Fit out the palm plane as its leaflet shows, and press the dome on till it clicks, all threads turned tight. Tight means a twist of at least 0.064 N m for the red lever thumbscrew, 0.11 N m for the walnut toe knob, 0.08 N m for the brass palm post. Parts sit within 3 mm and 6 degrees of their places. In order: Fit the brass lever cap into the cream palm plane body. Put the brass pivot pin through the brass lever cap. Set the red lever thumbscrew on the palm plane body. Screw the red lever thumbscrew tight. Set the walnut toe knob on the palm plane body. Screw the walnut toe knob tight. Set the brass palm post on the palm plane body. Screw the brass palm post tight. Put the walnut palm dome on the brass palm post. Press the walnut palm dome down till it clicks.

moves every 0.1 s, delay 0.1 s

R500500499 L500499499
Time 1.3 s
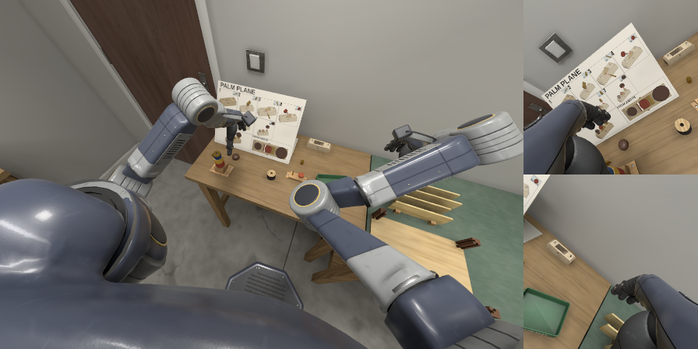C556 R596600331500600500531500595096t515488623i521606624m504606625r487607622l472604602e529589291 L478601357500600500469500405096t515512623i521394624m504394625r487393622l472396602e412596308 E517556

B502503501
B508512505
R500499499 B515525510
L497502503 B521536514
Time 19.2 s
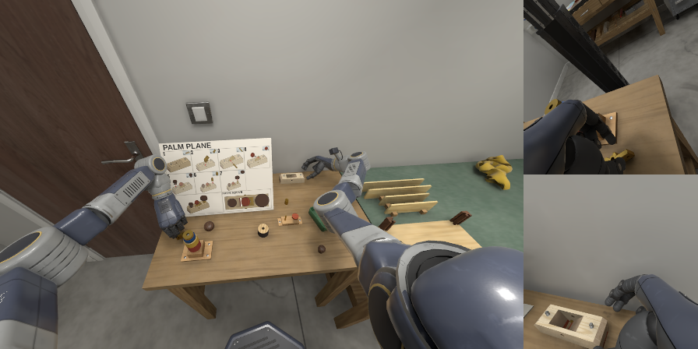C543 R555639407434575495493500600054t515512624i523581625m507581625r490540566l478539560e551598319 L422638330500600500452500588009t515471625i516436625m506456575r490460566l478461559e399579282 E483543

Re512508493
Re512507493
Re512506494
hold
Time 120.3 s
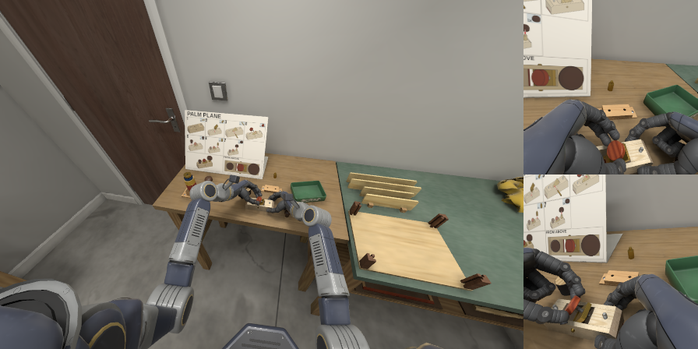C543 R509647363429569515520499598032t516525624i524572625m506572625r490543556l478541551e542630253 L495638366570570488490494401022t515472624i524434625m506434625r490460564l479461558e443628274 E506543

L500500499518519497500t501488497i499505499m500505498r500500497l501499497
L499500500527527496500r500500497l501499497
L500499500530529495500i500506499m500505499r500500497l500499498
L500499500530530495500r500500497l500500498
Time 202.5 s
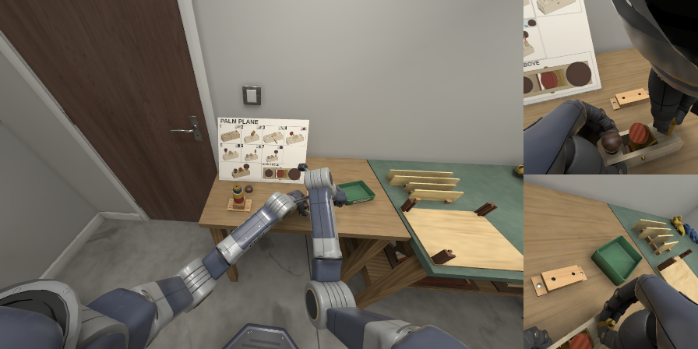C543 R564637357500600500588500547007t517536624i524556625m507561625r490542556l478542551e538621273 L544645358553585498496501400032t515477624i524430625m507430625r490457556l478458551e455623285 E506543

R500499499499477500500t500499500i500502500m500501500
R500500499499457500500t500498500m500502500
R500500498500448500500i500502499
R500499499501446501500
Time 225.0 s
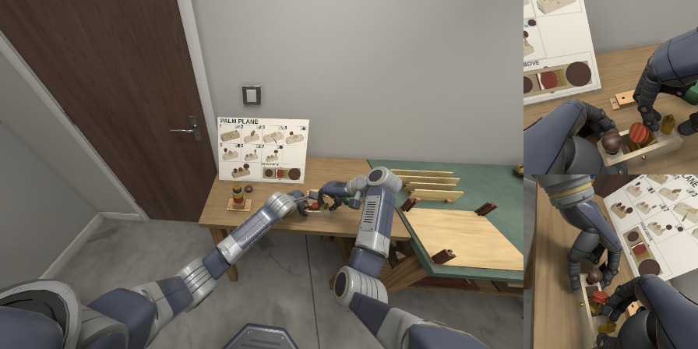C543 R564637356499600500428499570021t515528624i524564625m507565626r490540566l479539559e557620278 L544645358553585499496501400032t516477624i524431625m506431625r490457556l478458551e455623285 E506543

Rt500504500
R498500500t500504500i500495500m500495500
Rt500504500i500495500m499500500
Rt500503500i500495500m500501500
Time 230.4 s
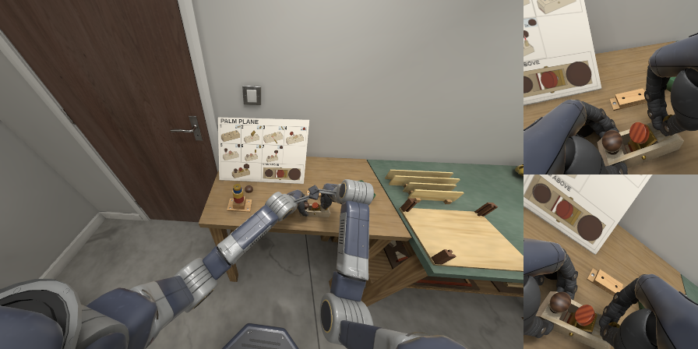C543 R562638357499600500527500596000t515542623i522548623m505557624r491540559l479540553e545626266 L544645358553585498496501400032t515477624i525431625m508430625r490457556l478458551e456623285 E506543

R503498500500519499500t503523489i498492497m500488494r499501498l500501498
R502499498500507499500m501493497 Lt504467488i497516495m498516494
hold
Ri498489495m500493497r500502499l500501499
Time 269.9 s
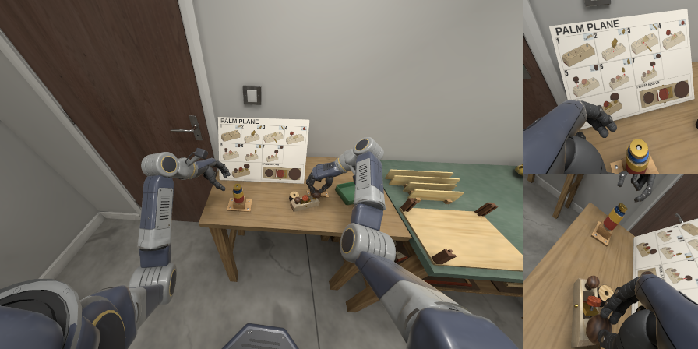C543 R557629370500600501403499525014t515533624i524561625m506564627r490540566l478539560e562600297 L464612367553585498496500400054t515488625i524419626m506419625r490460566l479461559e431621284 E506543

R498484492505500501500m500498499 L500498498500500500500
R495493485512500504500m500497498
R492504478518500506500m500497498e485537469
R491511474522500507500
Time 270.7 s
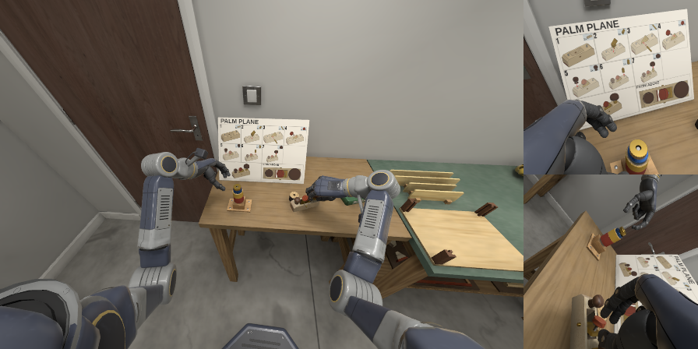C543 R551630357488589545405477520013t515533624i524561625m506561625r490540566l478539560e552625270 L464612367553585498496500400054t515488625i524419626m506419625r490460566l479461559e431621284 E506543

R500527496503499501500
R500523499
R500517499
R500509499
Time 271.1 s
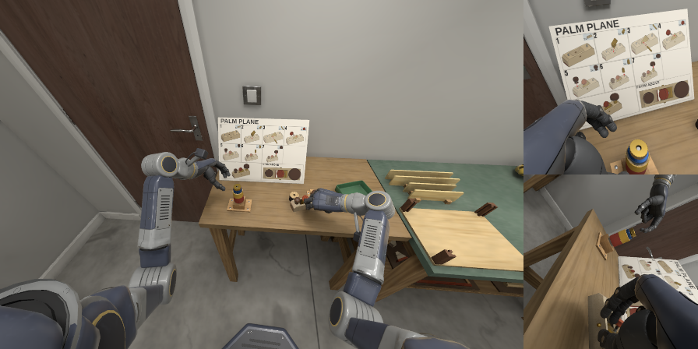C543 R550641355486586549405475518013t515533624i524561625m506561625r490540566l478539560e552627265 L464612367553585498496500400054t515488625i524419626m506419625r490460566l479461559e431621284 E506543

L500499498
hold
hold
R500503499
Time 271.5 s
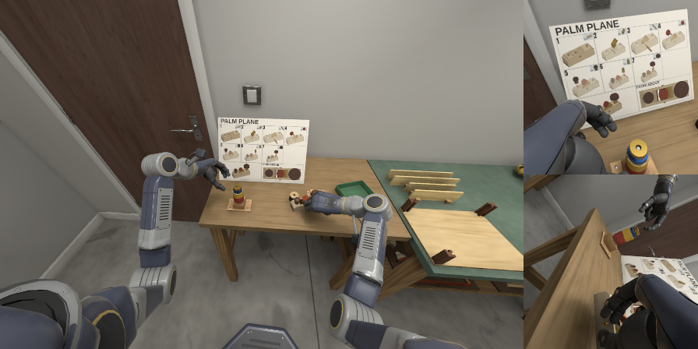C543 R550642355486586549405475518013t515533624i524561625m506561625r490540566l478539560e552627265 L464612367553585498496500400054t515488625i524419626m506419625r490460566l479461559e431621284 E506543

R500506499
R500509499
R500511499
R500508500
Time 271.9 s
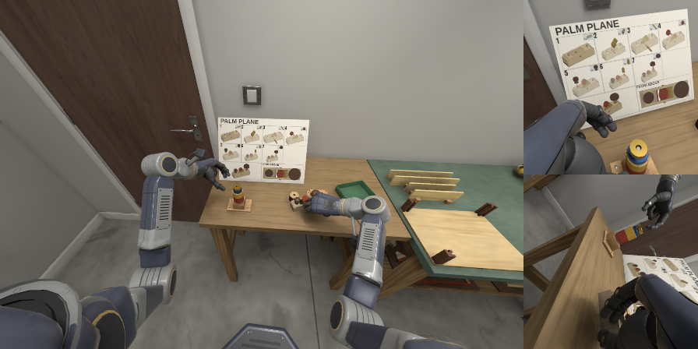C543 R550646355486586549405475518013t515533624i524561625m506561625r490540566l478539560e552627263 L464612367553585498496500400054t515488625i524419626m506419625r490460566l479461559e431621284 E506543

R499504501500501500500
R499501502
R499500501
hold
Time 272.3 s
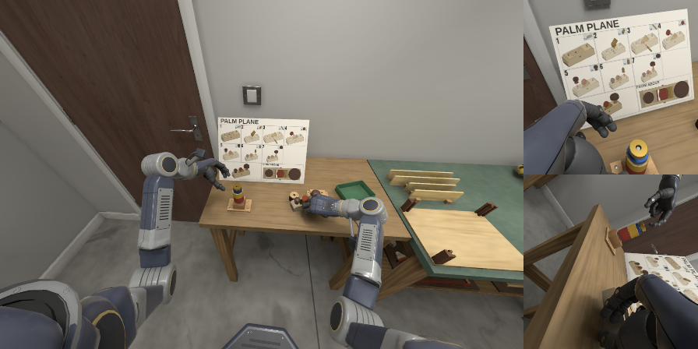C543 R550647356487586549405475518013t515533624i524561625m506561625r490540566l478539560e552627264 L464612367553585498496500400054t515488625i524419626m506419625r490460566l479461559e431621284 E506543

hold
R501498495
R503495491
R504493487
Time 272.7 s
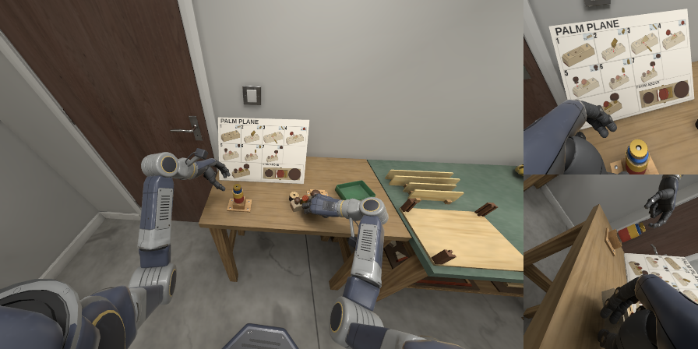C543 R550647355487586549405475518013t515533624i524561625m506561625r490540566l478539560e552628262 L464612367553585498496500400054t515488625i524419626m506419625r490460566l479461559e431621284 E506543

R505490484
R506484480
R506477478
R506473478
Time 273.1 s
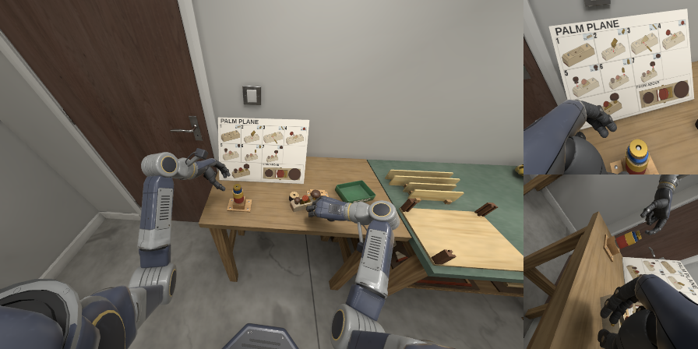C543 R553640347487586549405475519013t515533624i524561625m506561625r490540566l478539560e552629259 L464612367553585498496500400054t515488625i524419626m506419625r490460566l479461559e431621284 E506543

R506472478
R506476481
R504483487
R502491493
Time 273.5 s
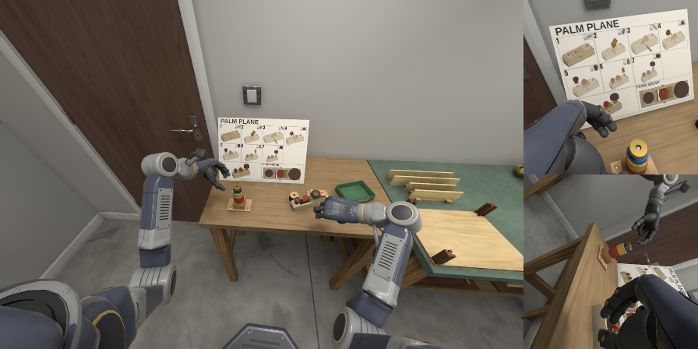C543 R555629339487586549405475519013t515533624i524561625m506561625r490540566l478539560e553629258 L464612367553585498496500400054t515488625i524419626m506419625r490460566l479461559e431621284 E506543

hold
hold
hold
R501495497t500491500i500509500m500509500
R503490495t500482500i500517500m500517500
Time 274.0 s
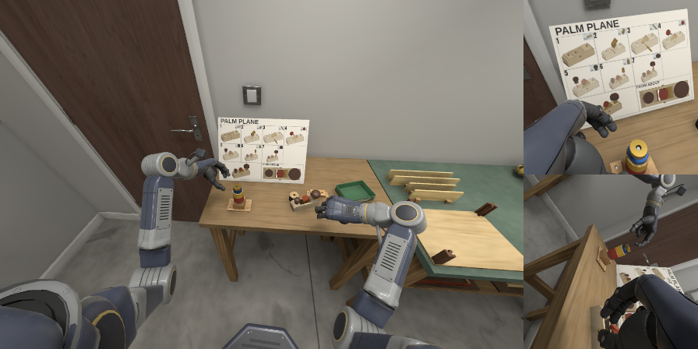C543 R555629338487586549405475518013t515533624i524561625m506561625r490540566l478539560e553629259 L464612367553585498496500400054t515488625i524419626m506419625r490460566l479461559e431621284 E506543

R506485492t500483500i500517500m500517500
R507482491m500510500
R508480490
R508480490
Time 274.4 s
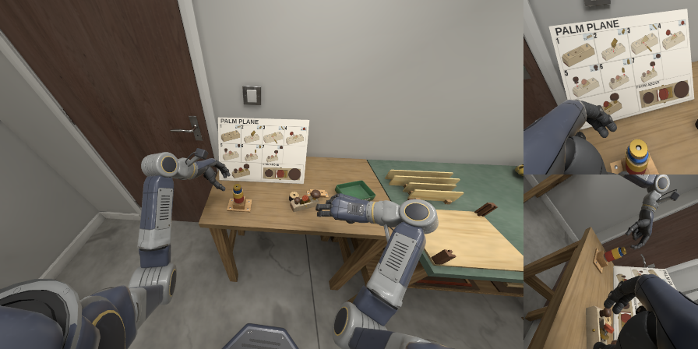C543 R558622335487586549405475518048t514515624i524579625m506579625r490540566l478539560e554628262 L464612367553585498496500400054t515488625i524419626m506419625r490460566l479461559e431621284 E506543

R507480490e509496510
R507481490e512497508
R506485492e514497504
R504489494e514498501
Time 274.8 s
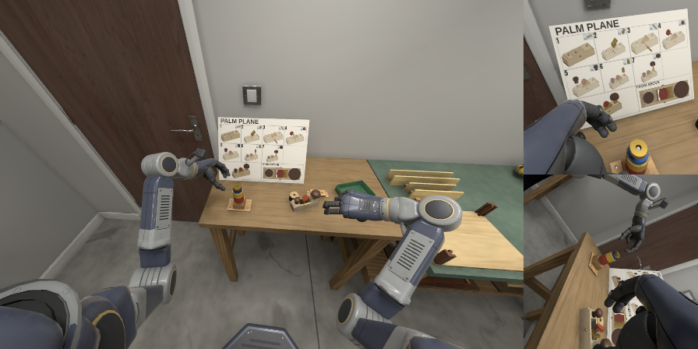C543 R561613331487586549405475519050t514514624i524579625m506579625r490540566l478539560e559627265 L464612367553585498496500400054t515488625i524419626m506419625r490460566l479461559e431621284 E506543

R502494496e509499500
Re503499500
R500499499
hold
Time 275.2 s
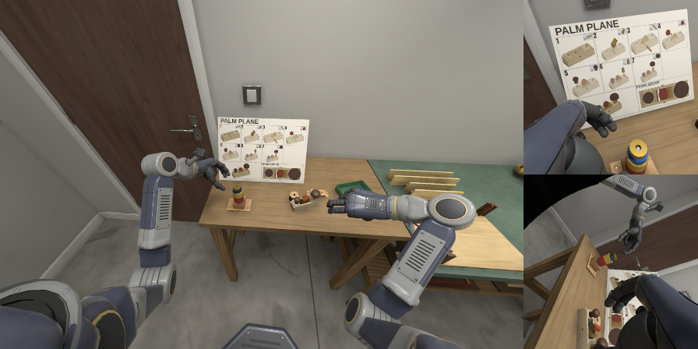C543 R562611330487586549405475518050t514514624i524579625m506579625r490540566l478539560e561626264 L464612367553585498496500400054t515488625i524419626m506419625r490460566l479461559e431621284 E506543

hold
hold
hold
hold
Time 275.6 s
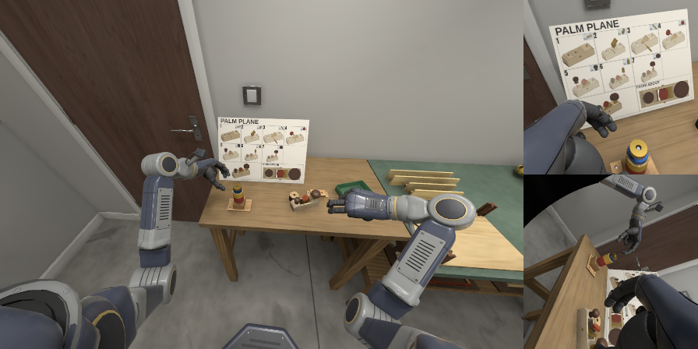C543 R562611330487586549405475518050t514514624i524579625m506579625r490540566l478539560e561626264 L464612367553585498496500400054t515488625i524419626m506419625r490460566l479461559e431621284 E506543

hold
hold
hold
hold
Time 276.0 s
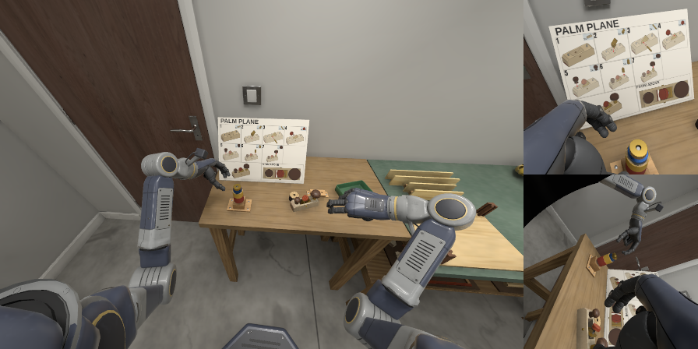C543 R562611330487586549405475518050t514514624i524579625m506579625r490540566l478539560e561626264 L464612367553585498496500400054t515488625i524419626m506419625r490460566l479461559e431621284 E506543

done
